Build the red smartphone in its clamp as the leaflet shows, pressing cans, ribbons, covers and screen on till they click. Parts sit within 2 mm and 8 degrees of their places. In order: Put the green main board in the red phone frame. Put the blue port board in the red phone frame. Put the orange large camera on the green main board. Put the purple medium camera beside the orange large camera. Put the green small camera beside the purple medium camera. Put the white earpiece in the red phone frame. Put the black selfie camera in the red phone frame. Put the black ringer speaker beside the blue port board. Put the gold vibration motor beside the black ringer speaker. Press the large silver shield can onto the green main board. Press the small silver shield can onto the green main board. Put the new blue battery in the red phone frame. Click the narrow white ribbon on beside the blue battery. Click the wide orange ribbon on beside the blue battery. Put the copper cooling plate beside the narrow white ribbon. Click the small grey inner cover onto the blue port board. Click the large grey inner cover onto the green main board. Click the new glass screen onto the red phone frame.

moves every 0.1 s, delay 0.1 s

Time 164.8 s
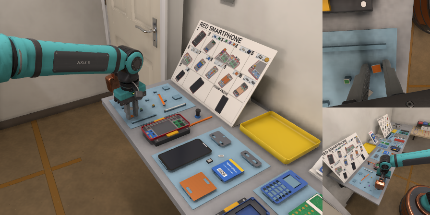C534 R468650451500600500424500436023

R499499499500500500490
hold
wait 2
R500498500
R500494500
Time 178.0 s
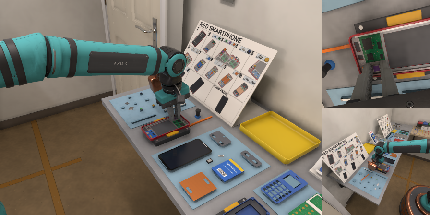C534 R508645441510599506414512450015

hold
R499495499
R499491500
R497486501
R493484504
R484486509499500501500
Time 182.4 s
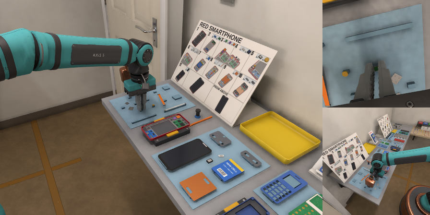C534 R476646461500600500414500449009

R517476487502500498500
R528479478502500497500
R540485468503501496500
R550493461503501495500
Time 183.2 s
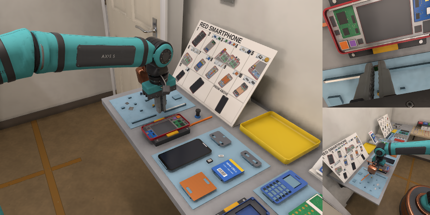C534 R498640446507600505414508450009

R522502482501500497500
R511501490
hold
R501499498500500499500
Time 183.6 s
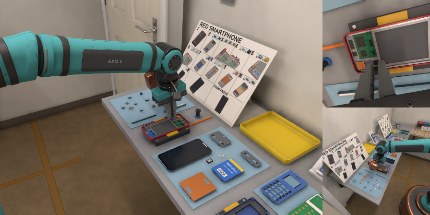C534 R505641440510599506414511450009

hold
hold
R500503499
R500506499
R500508499
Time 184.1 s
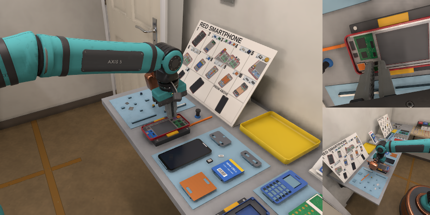C534 R506642440510599506414512450009

R500507499
R499505499
R499503499
hold
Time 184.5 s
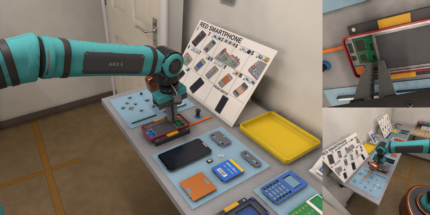C534 R506644440510599506414512450009

R499500500
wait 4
R499499500
hold
hold
R499499500500500500504
hold
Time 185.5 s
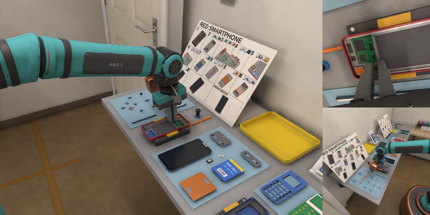C534 R506645440510599506414512450009

hold
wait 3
R499495499
R500492499
R502486497500501500500
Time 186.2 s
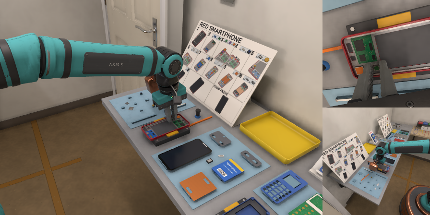C534 R506645440510599506414512450013

R505484493500503500500
R513485483499506501500
R522489472499510502511
R533493460499514503500
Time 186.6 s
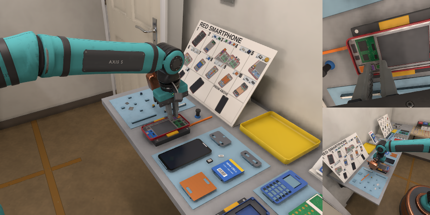C534 R508640437510599505412511453013

R541497451499516504500
R546498445498518504500
R548499443498518504500
R549501442498518504500
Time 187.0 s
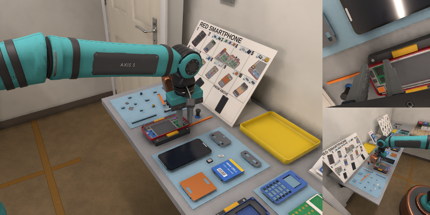C534 R518639426507600503406508466024

R548503442499518504500
R546508445499517504500
R541510450499517503500
R532511460499514502500
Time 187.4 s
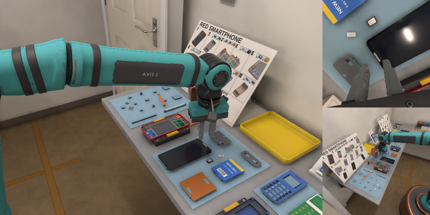C534 R535641406502600501401502486024

R523508472499510501500
R513505484499506501500
hold
hold
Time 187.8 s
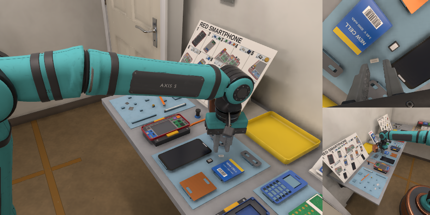C534 R542644398500600501400500497024

hold
hold
R498504499
R498510499
R498514499500501500500
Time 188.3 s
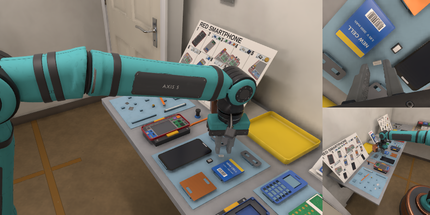C534 R543644397500600500400500498024

R499515500
R499512500
hold
R498503500
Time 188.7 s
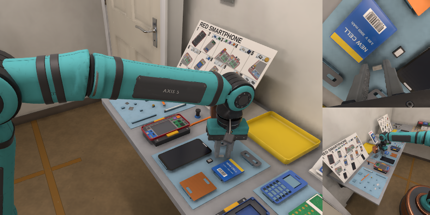C534 R543649397500600500400500499024

hold
hold
hold
R499499500500500500490
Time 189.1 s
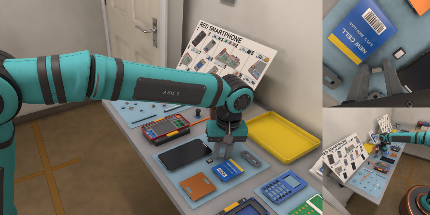C534 R543650397500600500400500499024

hold
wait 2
R499498500
R499493500
R499488501
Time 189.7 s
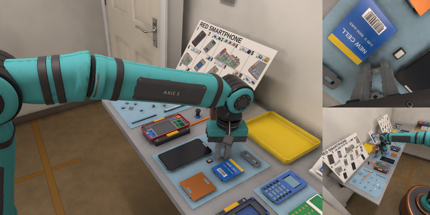C534 R543650397500600500400500499016

R497479503500502499500
R494474507500506499500
R489473514500512498500
R485476521500518498500
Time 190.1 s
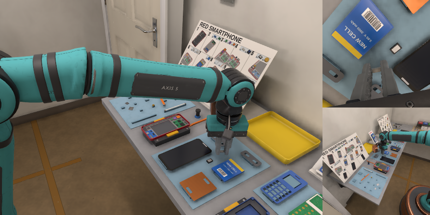C534 R542643399500600500400500504016

R481483528499522497500
R478489531499525497500
R476495534499526497500
R475498535499526497500
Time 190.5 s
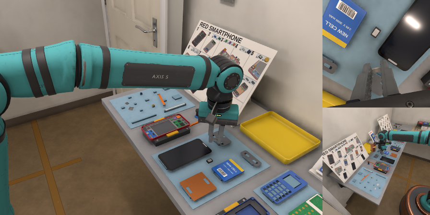C534 R536639407503600499404504528016

R475499536499526497500
R475498535499526497500
R475498535499526497500
R474498535499527497500
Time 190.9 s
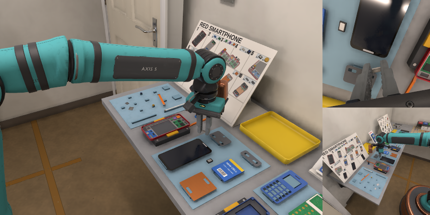C534 R529639418506600496415507553016

R474500535499527497500
R475501535498526498500
R477503533498525498500
R479504530498524498500
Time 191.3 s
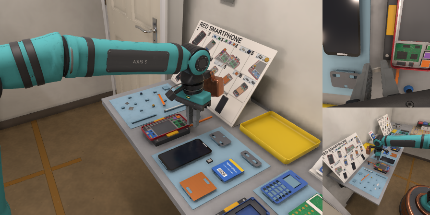C534 R521640428507599492434510574016

R483504524498520499500
R487503517499515499500
R492502509499509500500
R496500504
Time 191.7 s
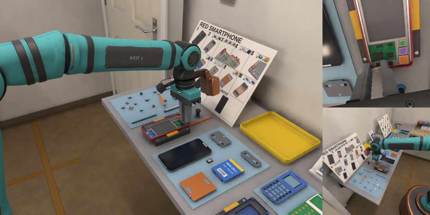C534 R517641435506599490449512585016

R498499501
hold
hold
R499502500
R500505499
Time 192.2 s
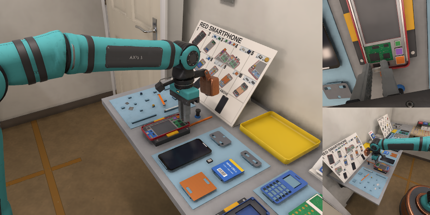C534 R517642435506599489450512586016

R500507499
R500506499
R499504500
R499502500
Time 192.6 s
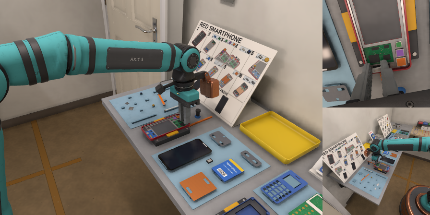C534 R517644435506599489450512586016

hold
hold
hold
R499499499500501499504
hold
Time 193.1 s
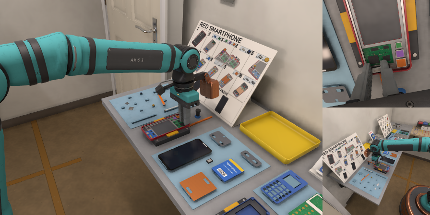C534 R517644435506599489450512586016

hold
hold
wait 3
R499496500
R499492500
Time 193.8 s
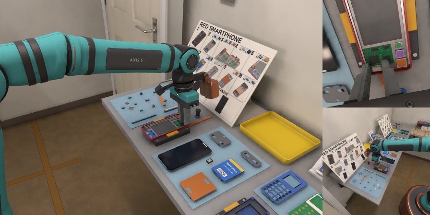C534 R517644435506599489451513586020

R498487502
R495484506501500500500
R487486516501500501500
R478490528502500501496
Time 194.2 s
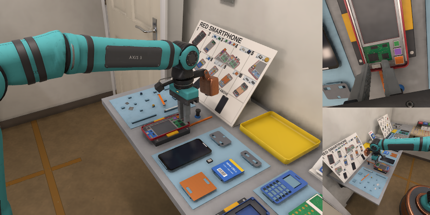C534 R516640437506599490451512586020

R467494542503500502500
R459497553
R454498560503500502500
R452499563503500502500
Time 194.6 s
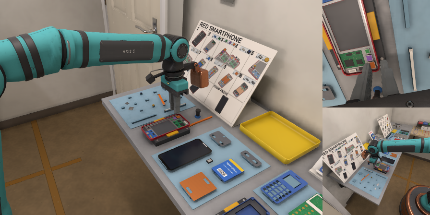C534 R505639451505600492450510586016

R451499564504500502500
R450499564504500502500
R450500564504500502500
R451503564504500502500
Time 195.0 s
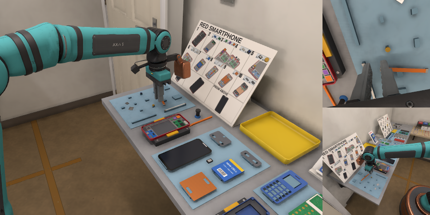C534 R490639470503600495450506587016

R454507560504500502500
R458509554504500502500
R467509543
R476507530503500502500
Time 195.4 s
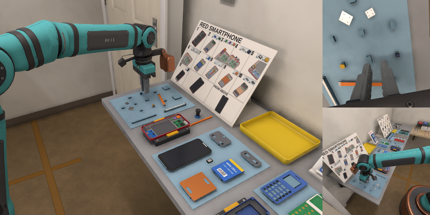C534 R477642487502600498450502587016

R486505517
hold
R497500502
R499499500
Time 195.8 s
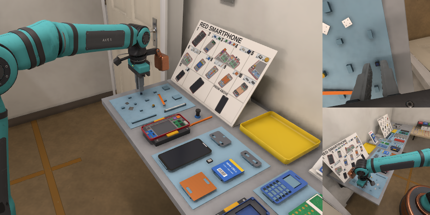C534 R473644492500600500450500587016

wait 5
R500498498
hold
hold
R500503498500499500500
R500508498
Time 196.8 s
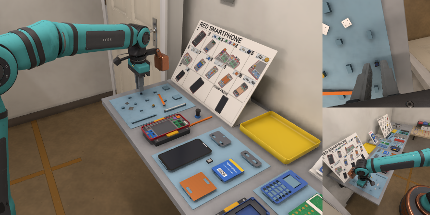C534 R473643491500600500450500587016

R500512498500498500500
R500512499
R500509499
R500505499
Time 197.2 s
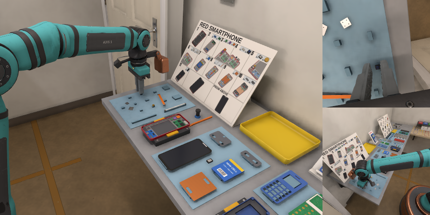C534 R473647491500600500449500586016

R500502499
hold
hold
hold
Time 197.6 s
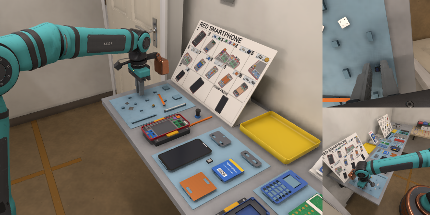C534 R473648491500600500448500586016

R500499499500500500492
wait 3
R500498498
R500493498
R500488498
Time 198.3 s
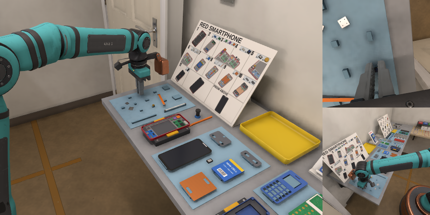C534 R473648491500600500448500586008

R503480494
R507476489
R517476477501500500500
R525480466
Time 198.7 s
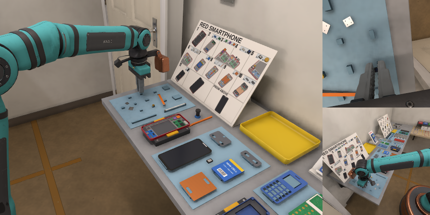C534 R474643490500600500448500586008

R534487455
R539493448501501500500
R542496444
R543498442
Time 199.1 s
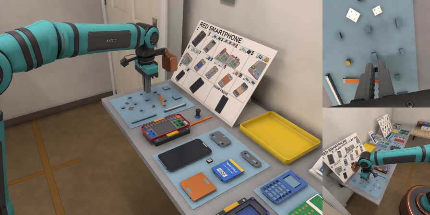C534 R484639477500600501449499586008

R543499442
R543499442500500500500
R543500442
R543501442500501500500
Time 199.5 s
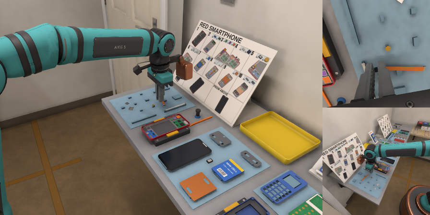C534 R498639460499600502449498586008

R541504445500501500500
R537505450
R529506461
R520505472500500500500
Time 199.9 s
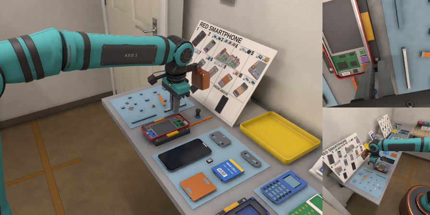C534 R511641444499600502450498587008

R511503484
hold
R501499497
hold
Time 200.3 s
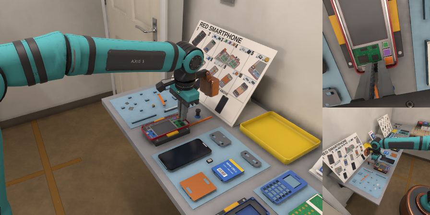C534 R515642439499600502450497586008

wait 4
R498499501
hold
hold
hold
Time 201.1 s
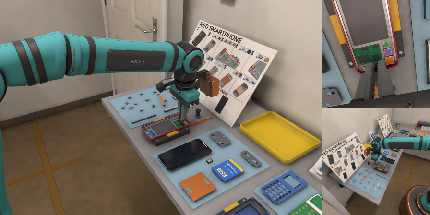C534 R515642439499600502450498586008

hold
R499501499
R499504499
R499506499
R499506500
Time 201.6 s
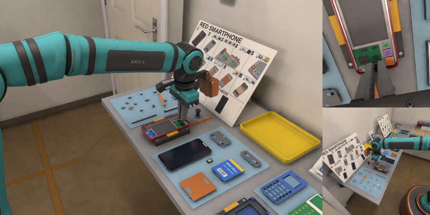C534 R515643439499600502450498586008

R500504500
R500502500
hold
hold
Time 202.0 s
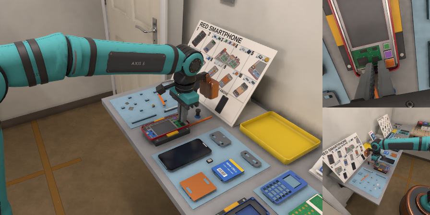C534 R515644439499600502450498586008

hold
R498498500
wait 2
R499499499
R499500499
hold
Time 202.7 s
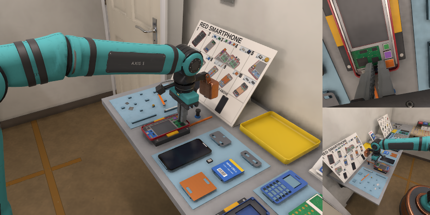C534 R515644439499600502450498586008

hold
hold
R499499500500500500504
hold
hold
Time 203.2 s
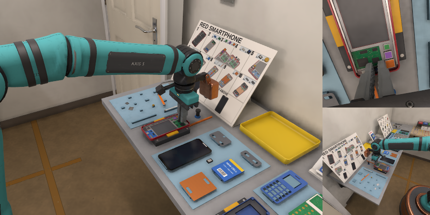C534 R514645439499600502450498586012

hold
hold
hold
R499495499
R499491499
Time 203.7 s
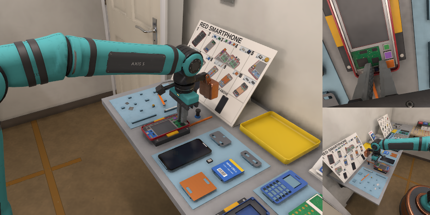C534 R514645439499600502450498586012

R500486497
R502484493
R506486483
R510489471500501500505
